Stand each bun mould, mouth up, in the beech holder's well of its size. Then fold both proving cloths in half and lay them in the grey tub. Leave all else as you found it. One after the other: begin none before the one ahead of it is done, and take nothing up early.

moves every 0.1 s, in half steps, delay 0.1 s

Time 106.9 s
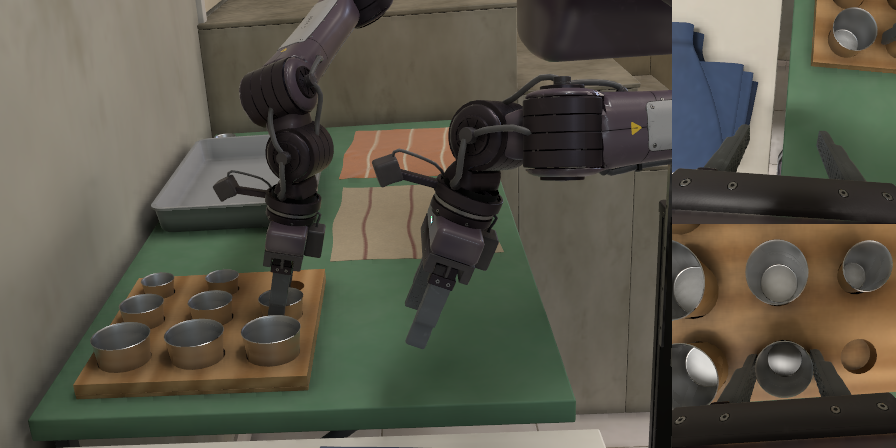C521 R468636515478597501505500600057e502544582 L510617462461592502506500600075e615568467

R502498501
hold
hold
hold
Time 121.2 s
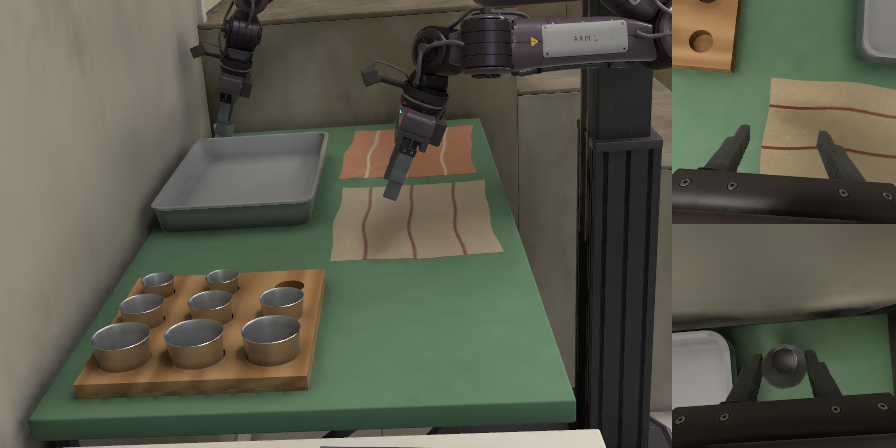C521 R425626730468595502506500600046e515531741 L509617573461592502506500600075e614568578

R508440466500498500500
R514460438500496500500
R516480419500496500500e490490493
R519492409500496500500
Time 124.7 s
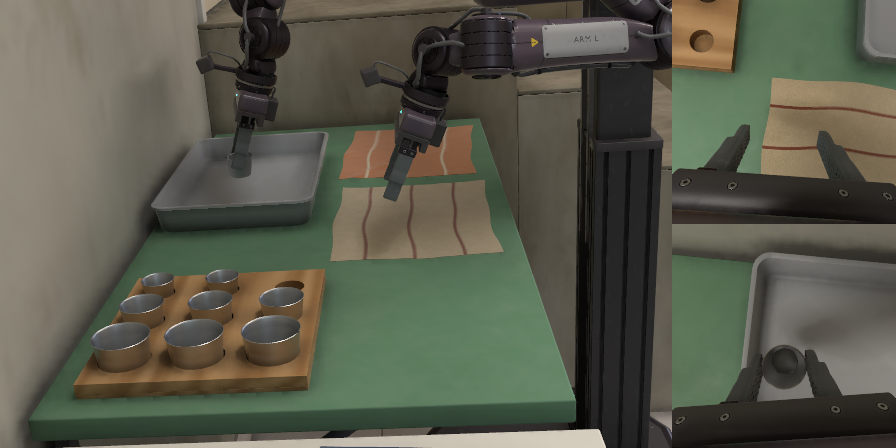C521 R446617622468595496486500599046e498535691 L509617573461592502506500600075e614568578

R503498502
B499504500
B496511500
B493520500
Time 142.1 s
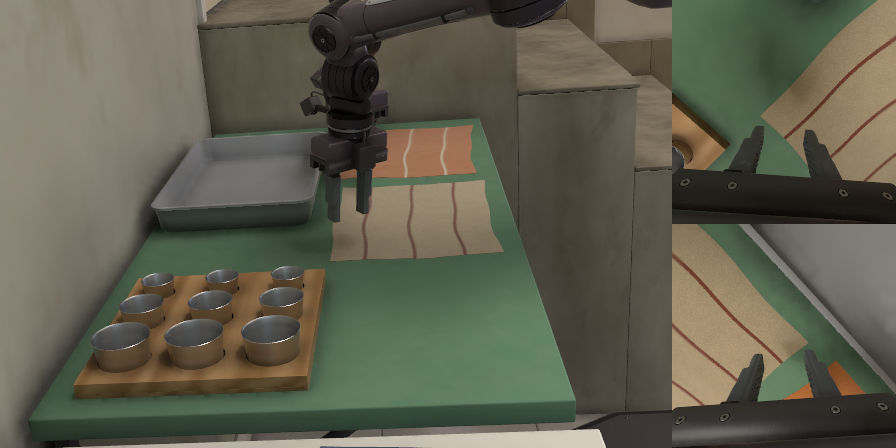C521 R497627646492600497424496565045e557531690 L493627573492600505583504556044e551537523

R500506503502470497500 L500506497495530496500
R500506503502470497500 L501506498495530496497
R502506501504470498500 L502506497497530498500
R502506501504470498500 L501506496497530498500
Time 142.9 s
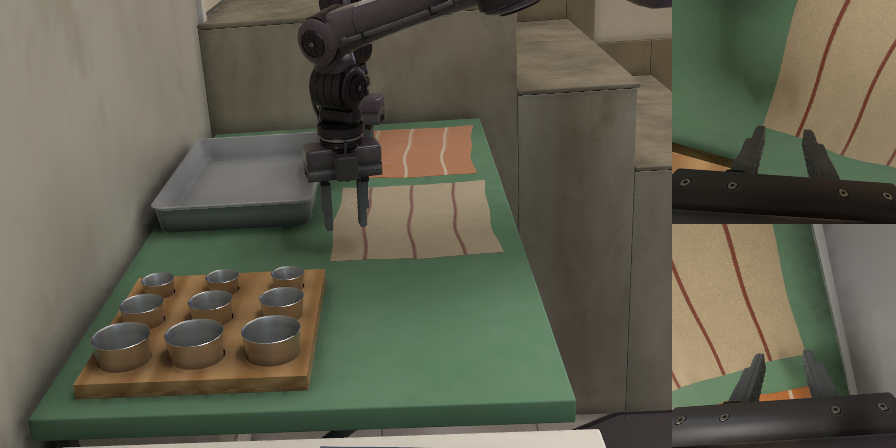C521 R496631647498600498403499523042e555530684 L492631572498600502599501512041e548534530

R503506502504476498497 L502504497498524499500
R502506501504478498500 L502508497498520499500
R502518501501488498500 L501520496498512499500
R500532500500496500497 L500532497
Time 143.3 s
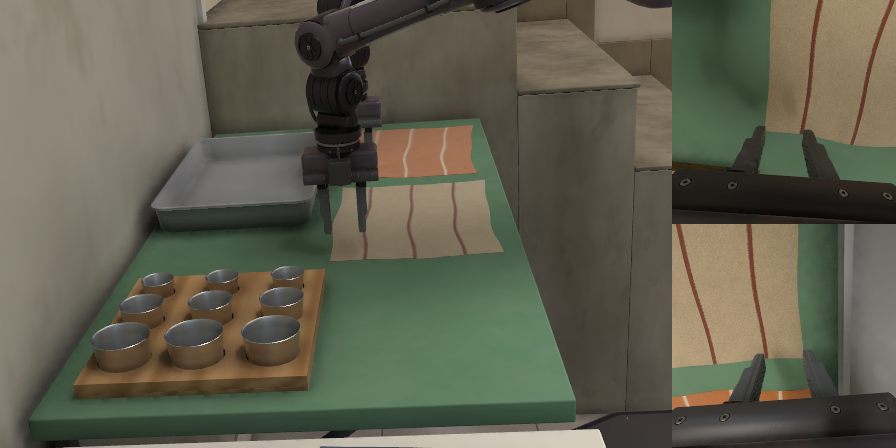C521 R496633647500600500400500506042e554530681 L491633572500600500600500495041e547535533

R500534503500500500497 L500534500
R502528501 L501528498
R503520502 L503520500
R504512501 L504512498
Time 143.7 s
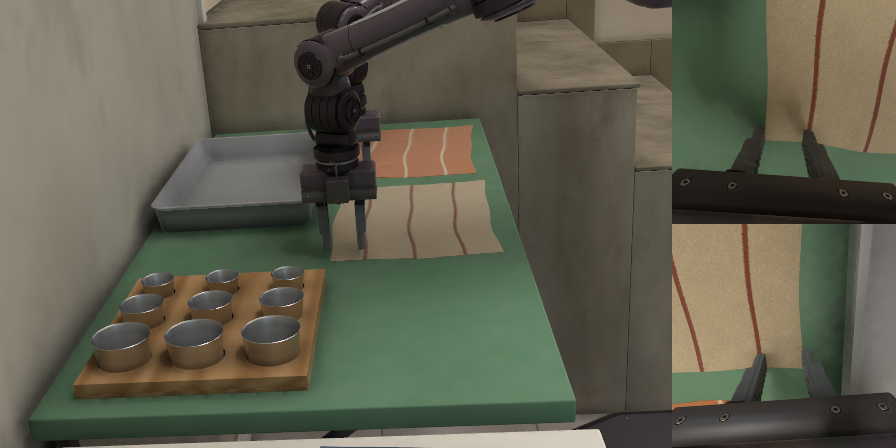C521 R495639648500600500400500506039e554534678 L491640572500600500600500494041e548538536

R504504498
hold
hold
hold
hold
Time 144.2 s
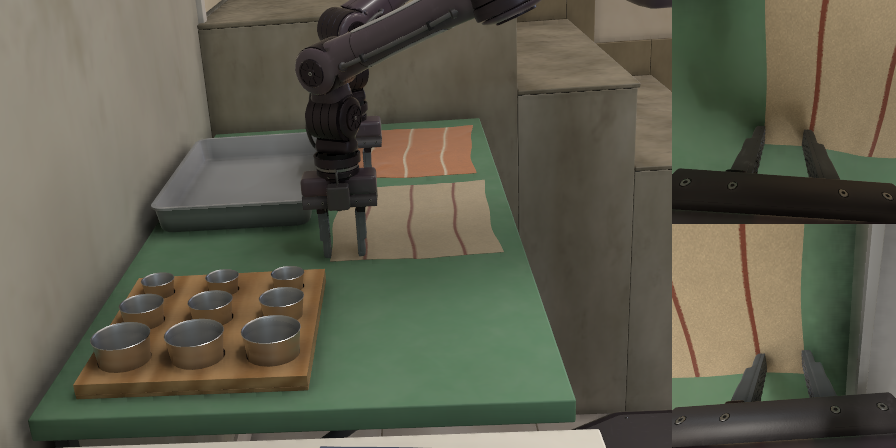C521 R496642648500600500400500506039e554535677 L491642571500600500600500494041e548539537

hold
R506496502 L506496499
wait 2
L504498501
hold
R503500500
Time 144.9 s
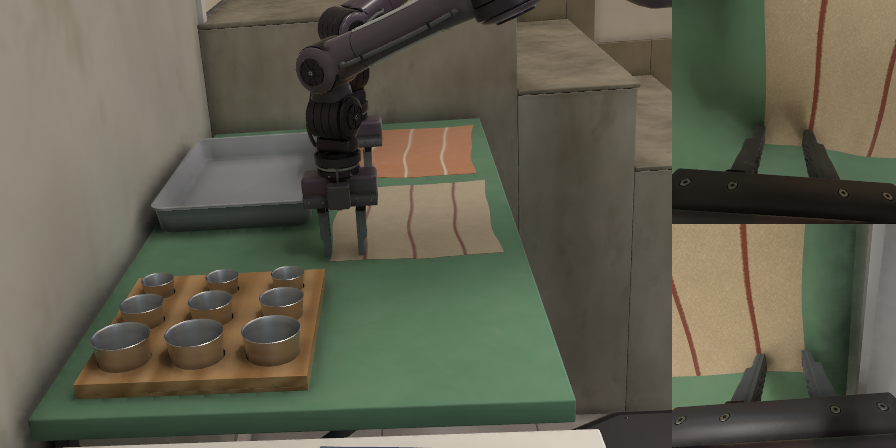C521 R496641648500600500400500506039e554535677 L491641572500600500600500494041e548539537

R503502500 L504502498
R504502501 L504504498
R504504501 L504504501
R504504501 L504504501
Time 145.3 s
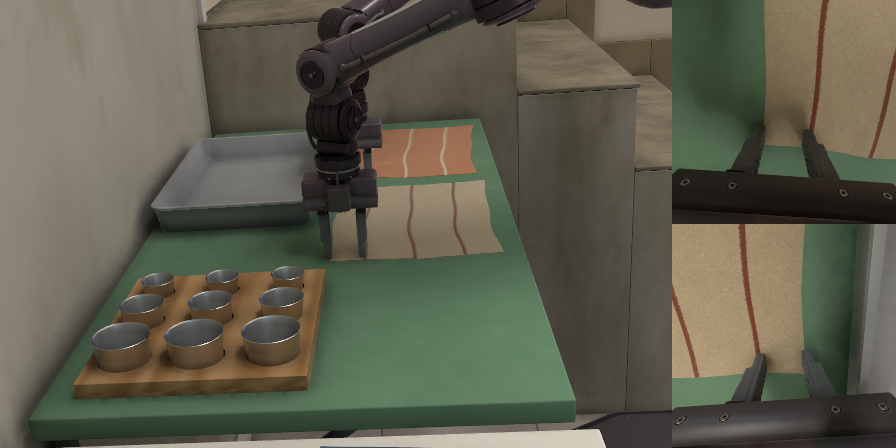C521 R496642648500600500400500506039e554535677 L491642571500600500600500495041e548539537

R504504501 L504506501500500500497
R504506501
hold
L504504501500500500496
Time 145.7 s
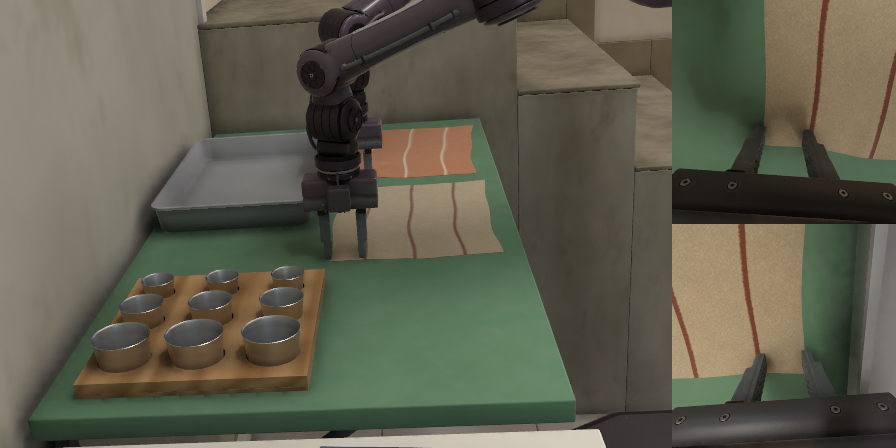C521 R496642648500600500400500506039e554535676 L491642571500600500600500495041e548539538

hold
R504504501
hold
R504504501500500500497 L504504501500500500497
R507504500 L507504500
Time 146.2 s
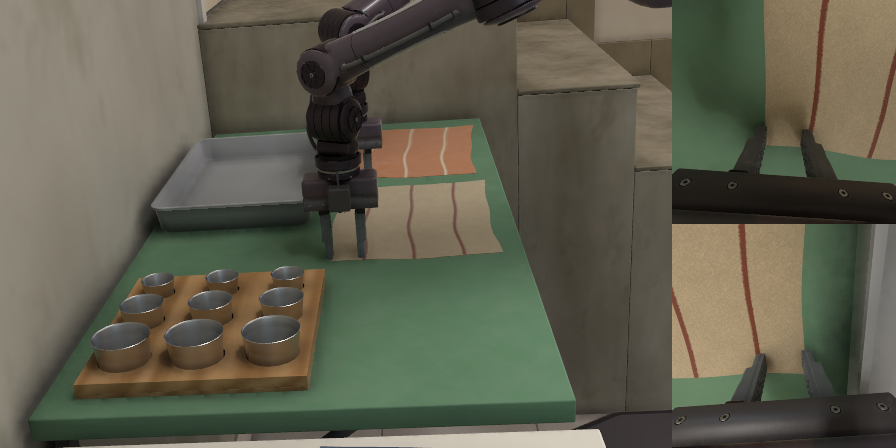C521 R496642648500600500400500506039e554535676 L491642572500600500600500495036e548539538

R510504500500500500492 L508504499500500500496
R512504501 L510502500
R510504500500500500495 L511504498500500500495
R512504501 L511504498
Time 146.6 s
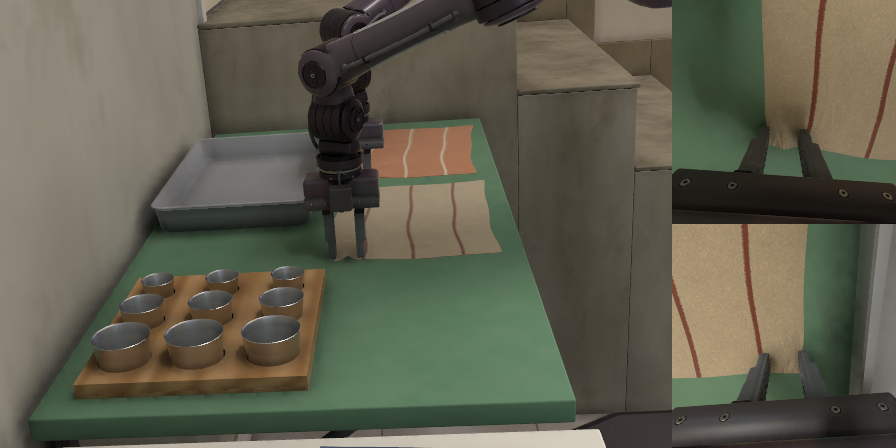C521 R497642648500600500400500506027e554535678 L492642572500600500600500495028e548539537

R510504500500500500496 L511504498500500500495
R512504501 L511504498
R510506500500500500495 L510506500500500500495
R512506501 L511506498
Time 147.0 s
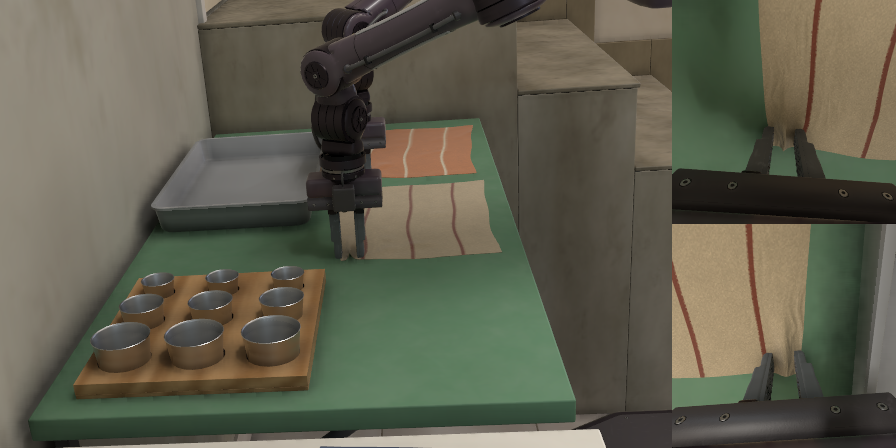C521 R498642648500600500400500506019e554535679 L493642571500600500600500495019e548539535

R510506500500500500495 L508506499501500498496
R512506501 L511504498
R510504500500500500496 L511504498500500500495
R512506501 L511506498
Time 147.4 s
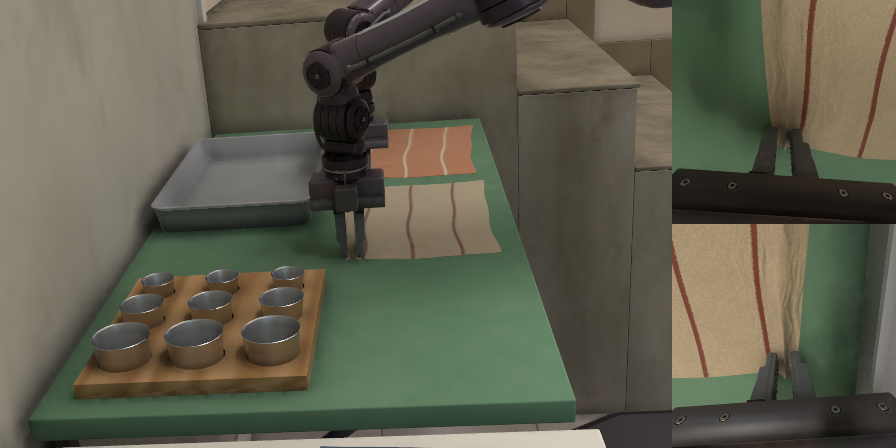C521 R499642648499600500400499506009e555535680 L494642571500600500600500495009e549539534

R510506500500500500497 L510506500500500500497
R512506501 L511504498
R509506502498500499495 L508504499500500500495
R512506501 L511506498
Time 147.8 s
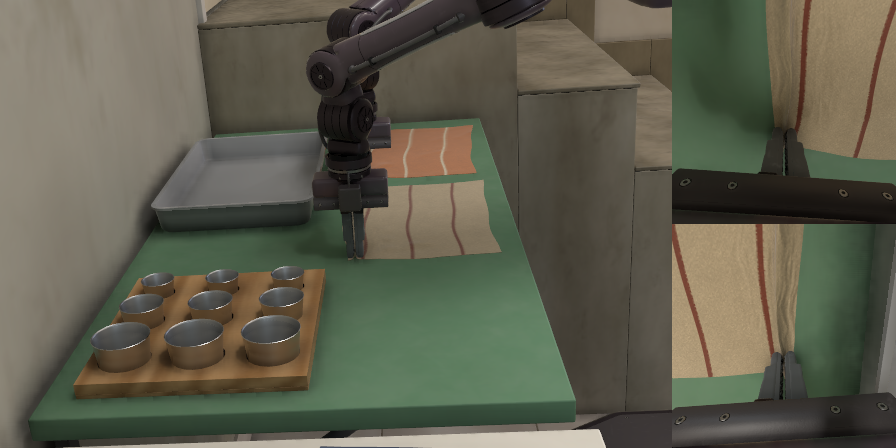C521 R500642648499600500400499506002e555535681 L495642571500600500600500495002e549539533

R512504501501500498500
L511506498
R510506500
hold
hold
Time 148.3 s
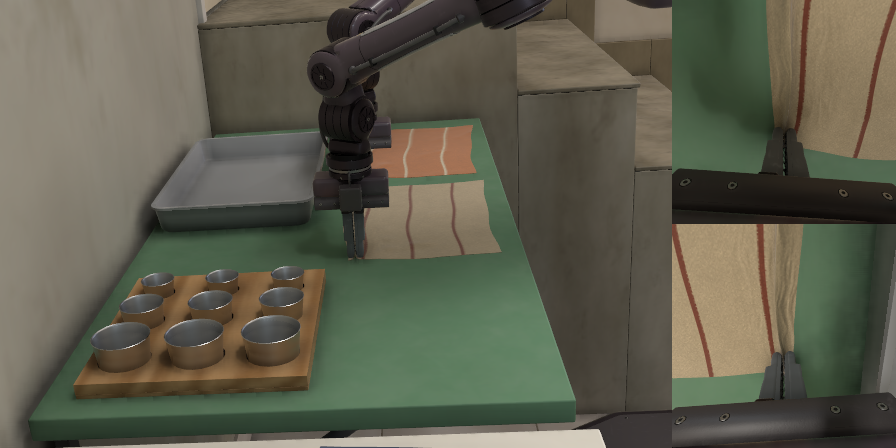C521 R500642648499600500400499506002e555535682 L495642571499600500600501495002e549539532

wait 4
R510502500 L511500498500500497500
R510496500 L511494498501500496500
R509488502 L507486498500500497500
R507480500 L506478499
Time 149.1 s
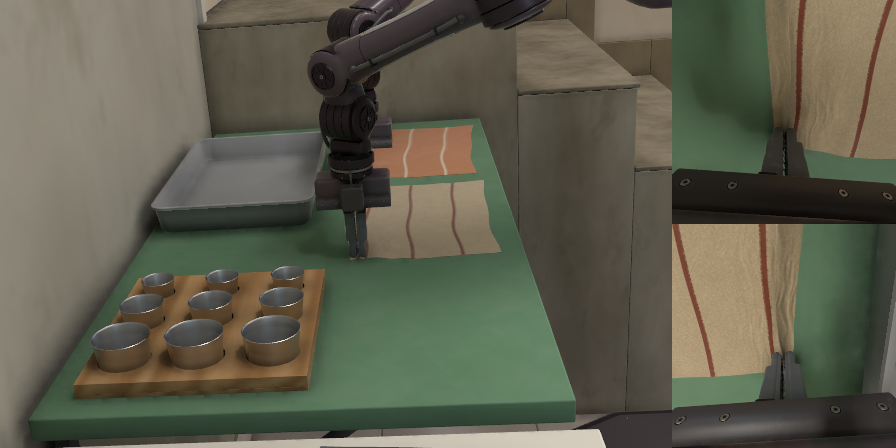C521 R501642648500600500400500506002e555534683 L496642571501600500600499495002e549539531

R507476500 L508476499
R509476502 L508476499
R510474500 L510476500
R513474500501500498500 L511474498
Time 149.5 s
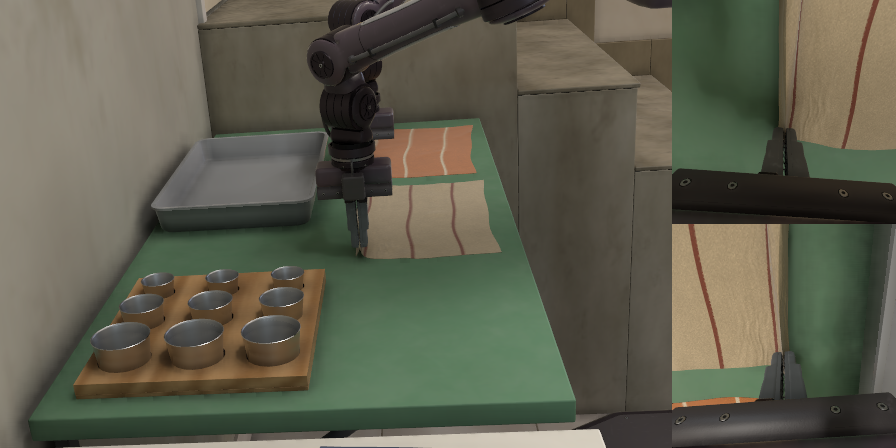C521 R502637648500600500400500506002e556532686 L497637571501600500600499494002e549537528

R516474499 L514472498
R518472499 L518472499
R521472499 L522474497
R523474500 L524474498
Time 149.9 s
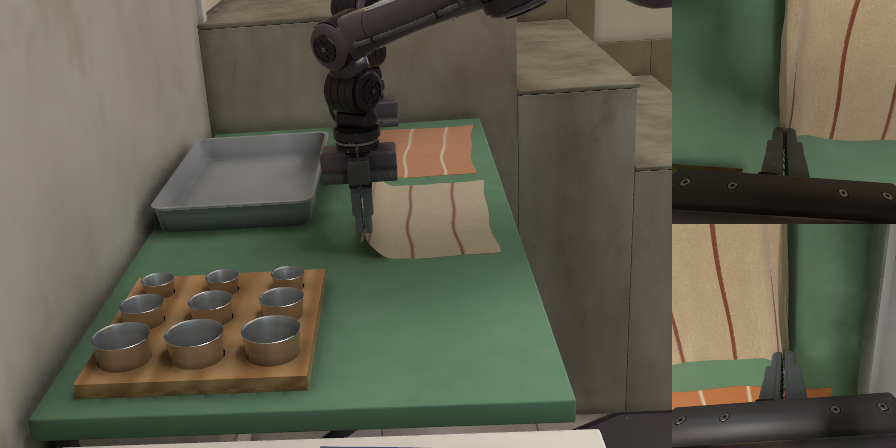C521 R505631647501600500400501506002e557529690 L500631571501600500600499494002e550534523

R526476499 L526474499
R528476499 L527476498
R530478500500500507500 L530480497501500506500
R531482499501500516500 L531482499502500514500
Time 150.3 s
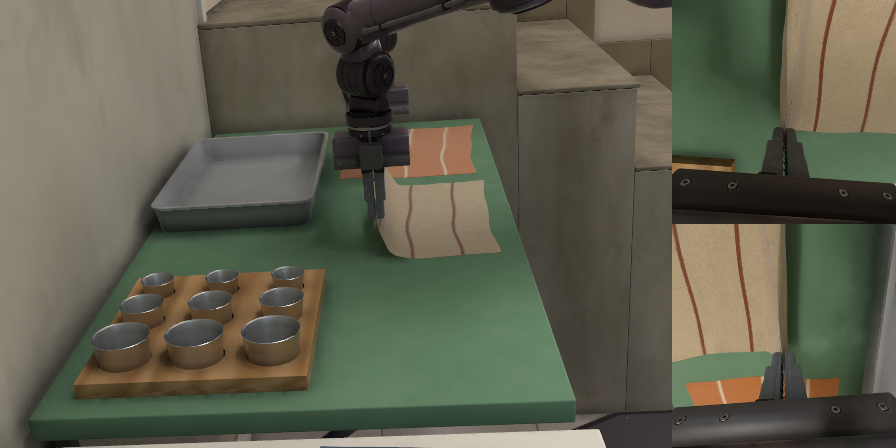C521 R510626647500600500400500506002e559527696 L505626571500600500600500495002e552533517

R534484498501500518500 L534484498501500518500
R534484498501500518500 L534484498501500518500
R532488497499500517500 L534488498501500518500
R531492499501500516500e516496522 L531492499501500516500
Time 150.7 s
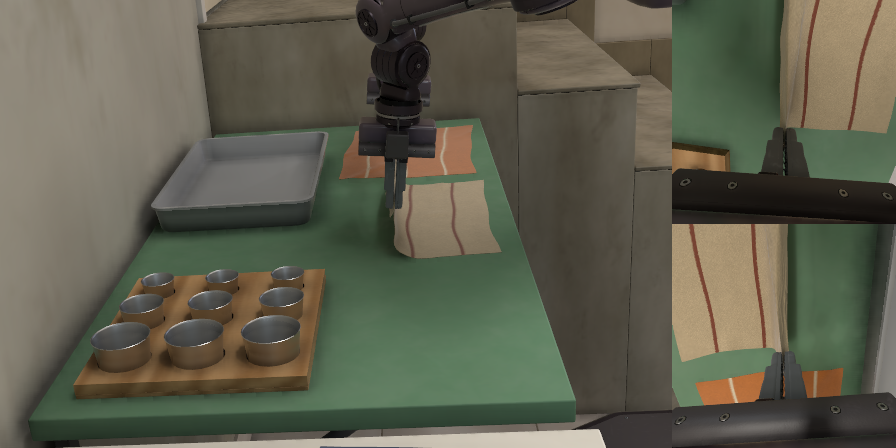C521 R517622647486599501401486506002e565526705 L512622570486599501599514495002e557532507

R531494499501500516500e514494518 L531494499501500516500
R530496497501500516500 L531496499501500516500
R528498499502500514500 L528498499502500514500
R527498501502500514500 L527500498500502513500
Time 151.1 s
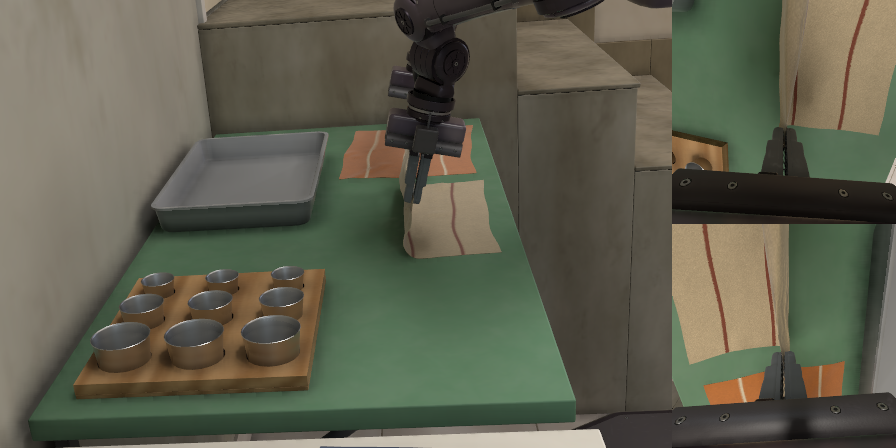C521 R523621646475597501403475506002e568525708 L518621570476597501597524495002e561533503

R524500498500500513500 L524500498500502513500
R521502499500500510500 L521500499502500511500
R518502499501500508500 L518502499500498510500e505498494
R516502499501500508500 L516502499500500507500
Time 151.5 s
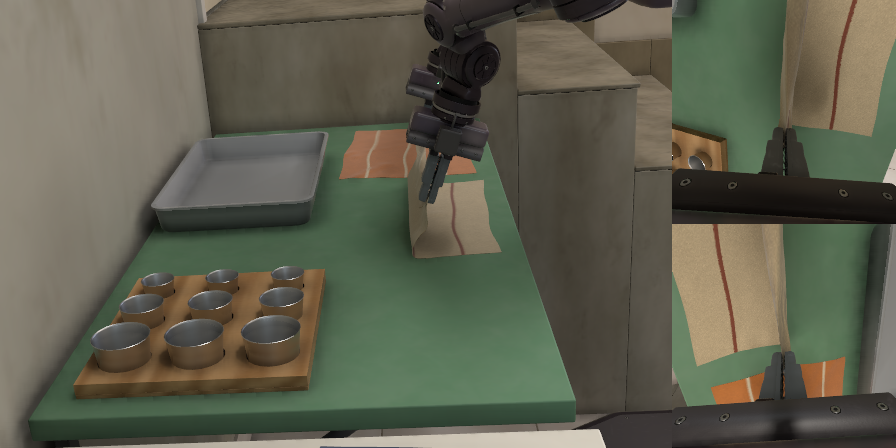C521 R528621646466594502406466506002e571526711 L523621570466594502594534495002e565533498

R510500500
L504498501
L503498500
hold
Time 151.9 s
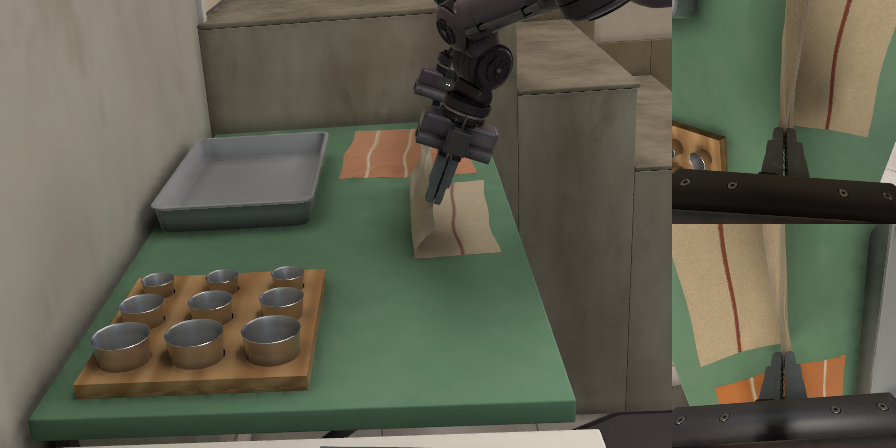C521 R530622646463593502407463505002e571527712 L525622570464593502593536494002e565533498

hold
hold
R500500500 L500500500
hold
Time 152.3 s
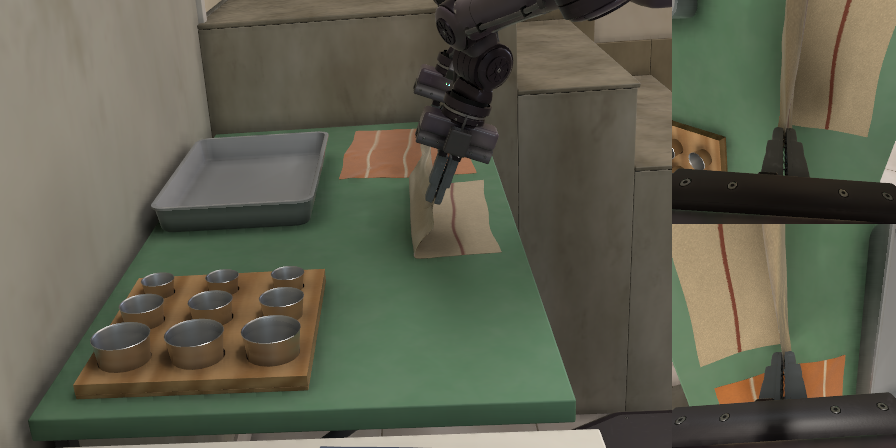C521 R530622646463593502407463505002e571527712 L525622570464593502593536494002e565533498

L500500500
hold
hold
hold
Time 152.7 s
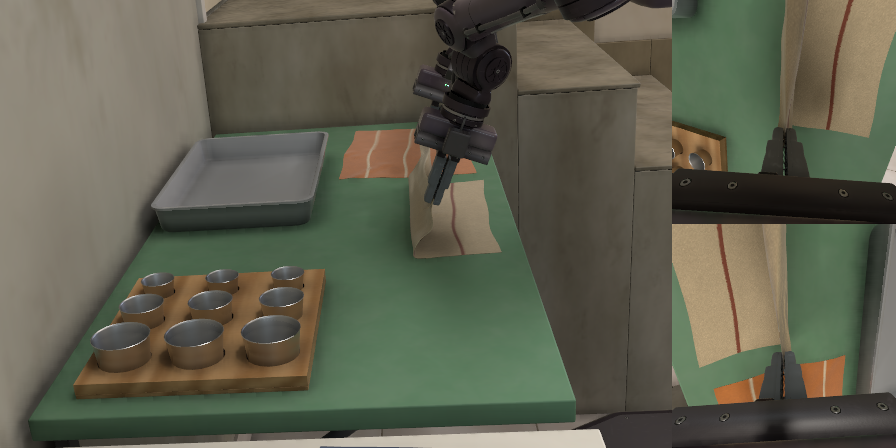C521 R529622646463593502407463505002e571527712 L524622570464593502593536494002e565533498

hold
hold
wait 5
Re509520504
R501500498e521542509
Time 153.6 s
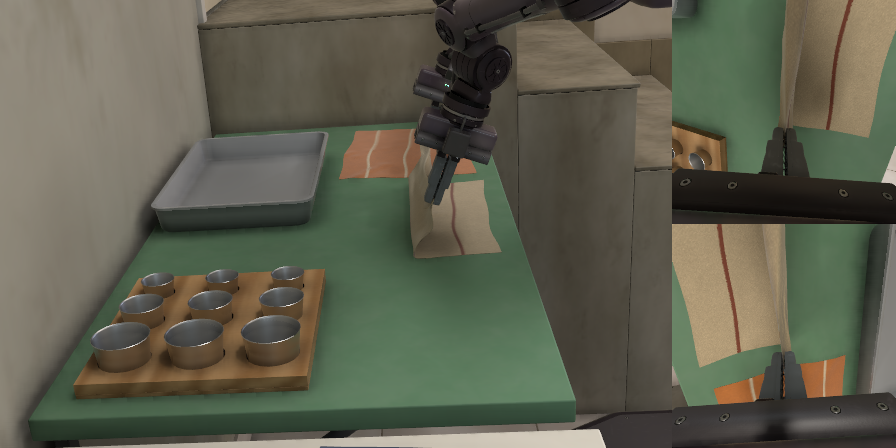C521 R529622646463593502407463505002e572529712 L524622570464593502593536494002e565533498

Re527550508
R502498501e528550506
Re529550505
Re528550499
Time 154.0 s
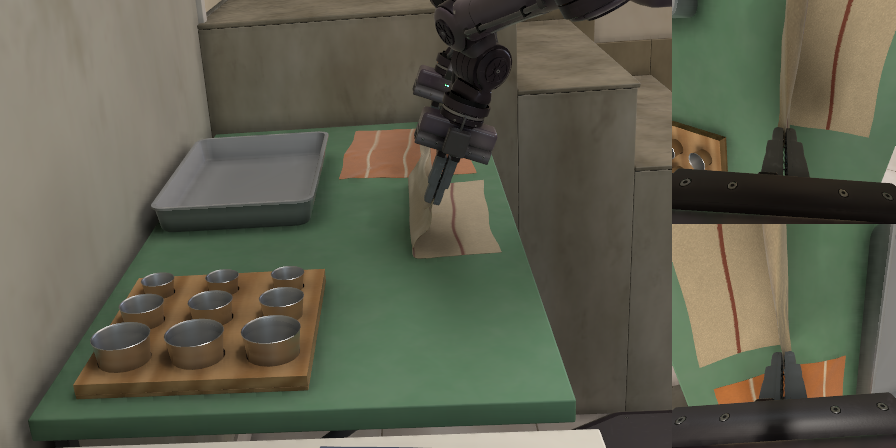C521 R529622646463593502407463505002e577537714 L524622570464593502593536494002e565533498

Re530548497
Re529548495
Re529548492
Re530548487
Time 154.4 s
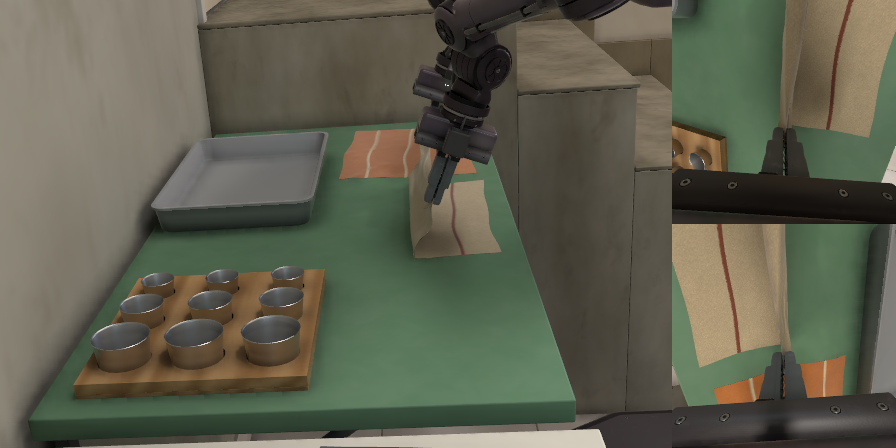C521 R529622646463593502407463505002e586550713 L524622570464593502593536494002e565533498

Re529548485
Re532548481
Re533548477
Re532548474
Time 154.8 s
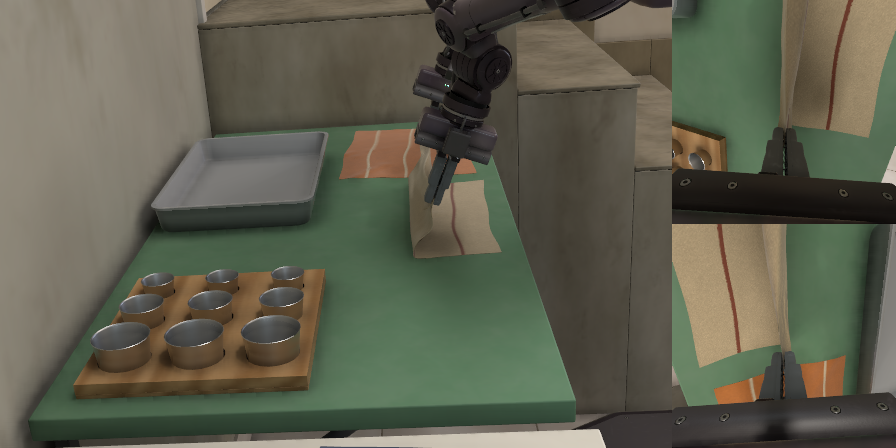C521 R529622646463593502407463505002e593561709 L524622570464593502593536494002e565533498

Re533548470
Re534548465
R503496500500500503500e531536473 L503498500501500506500
R506494499501500506500e522514494 L507494500501498508500
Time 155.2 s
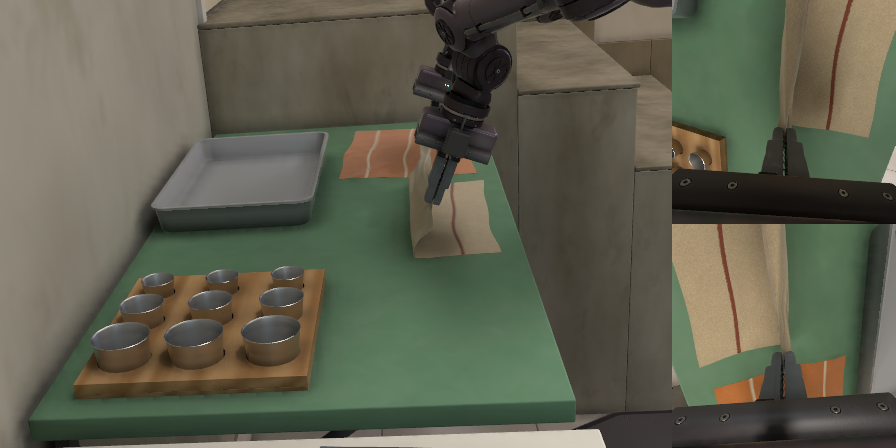C521 R529622646463593502407463505002e599569704 L524622570464593502593536494002e565533498

R510494497500498510500e520496513 L512494501500498510500
R514500498502500511500 L514500501500500510500
R518504499500500513500 L517506501502500511500
R520504497500500513500 L521508499500500513500
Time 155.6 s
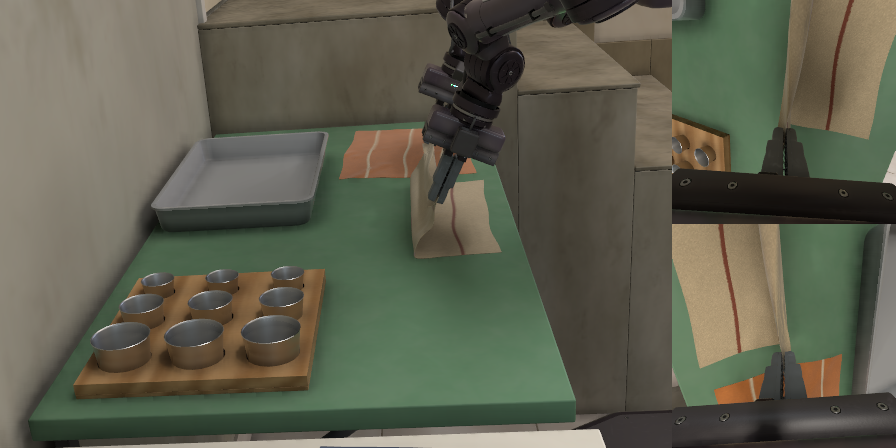C521 R531622646458591503409458505002e605570706 L526621570458591502590542495002e567534496

R521506499500500513500 L521508499500500513500
R522510497499498514500 L523510500502502514500
R522512497499498514500 L523512500501502516500
R521512499501500516500 L523512500501500516500
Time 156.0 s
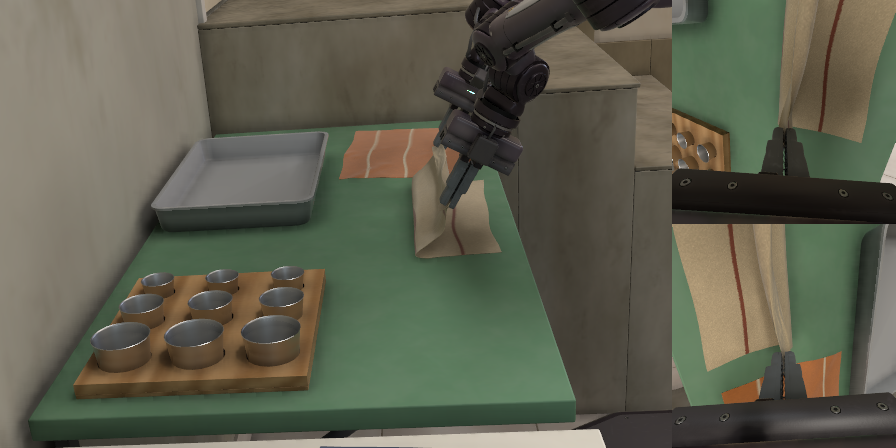C521 R536624645448586503415448504002e608558719 L531624569448585503585552495002e571535493

R520514497499500517500 L521514499502500517500
R517516501499502517500 L518516499504500515500
R517518501501502516500 L516516499502500514500
R517520501501500516500 L514518501501500516500e447484547
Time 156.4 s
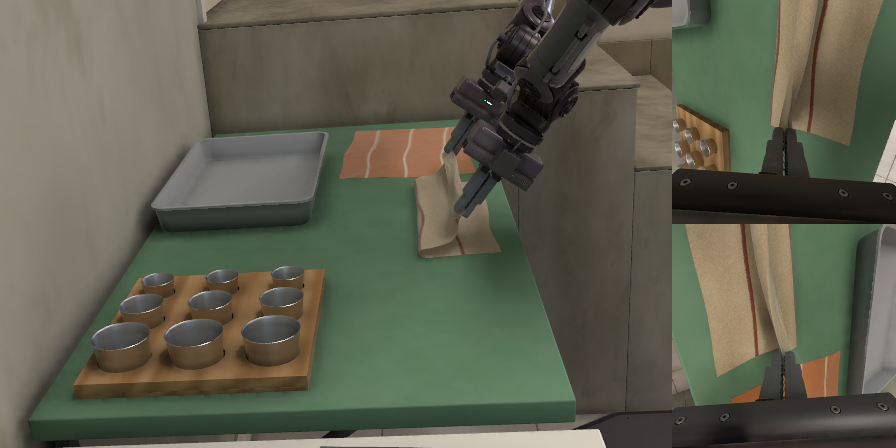C521 R540628645439579504421438504002e599549721 L536628569439579504579561496002e568532495

R516522502501500516500 L513520502502500517500e457510550
R514520501501502516500 L510518503504500515500e486544535
R513518500502502514500 L511518496501498516500e505562524
R511516498500500513500e494528475 L509516494501498516500e508562526
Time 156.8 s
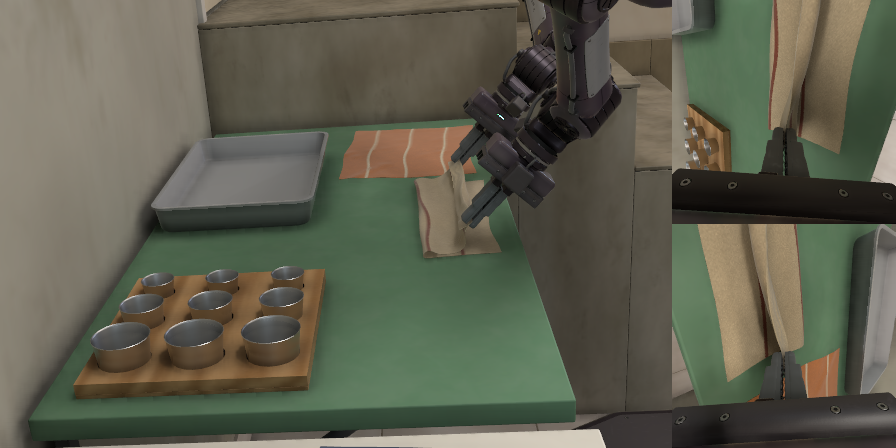C521 R543632645430571504429430503002e590553715 L538632570430572505572570496002e563539503

R508516499500500513500e503530480 L505514496501500516500e505552529
R507516500500502513500 L503514500500500513500e504544528
R503514500500502510500 L503512500500498510500e505536524
R500510500501500508500 L503510500501500508500e508528516
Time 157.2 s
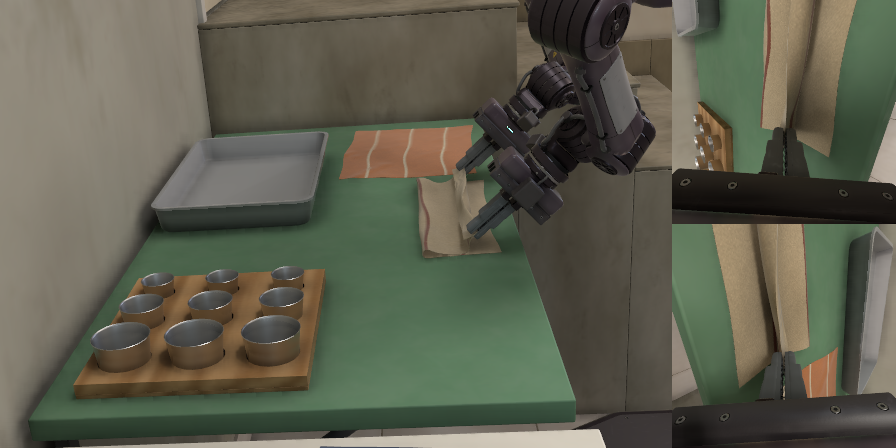C521 R544636645424565504435424503002e590559710 L539636569424565504565576496002e564549509

R503506500501500506500e510514493 L503508500501500508500e507522510
R503502500500500503500 Le504512505
hold
hold
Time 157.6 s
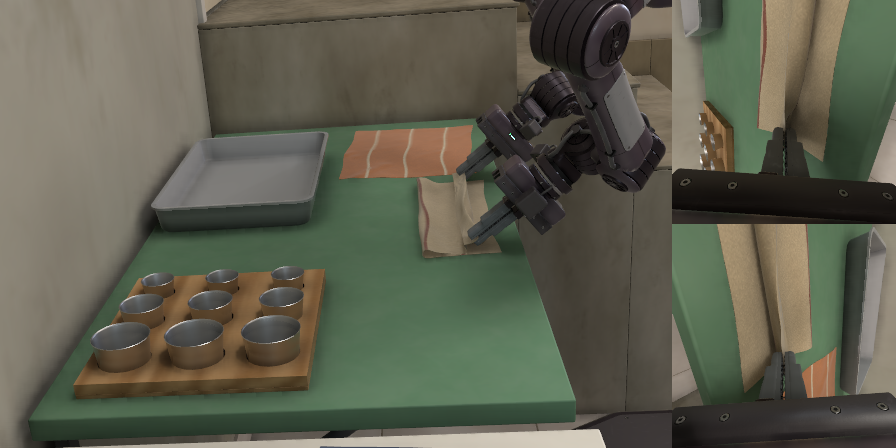C521 R544637645422562505438422503002e592561709 L539637569421561505561579497002e565552511

hold
R503498500
hold
hold
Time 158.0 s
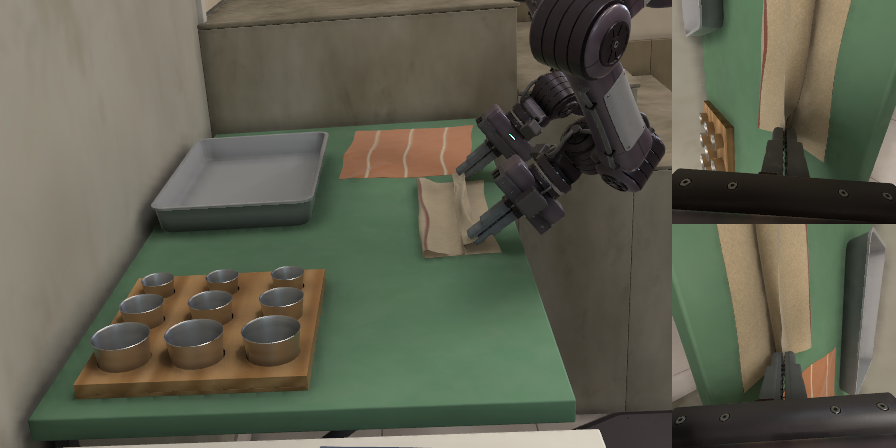C521 R544637645422562504438422503002e592561709 L539637569421561504561579497002e565552511

hold
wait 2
R503498500499500502510 L504496501498500499510e504498491
R503494500499500502514e512502504 L504494501500500497514e511498486
R506492499e518504506 L506494499e511502486
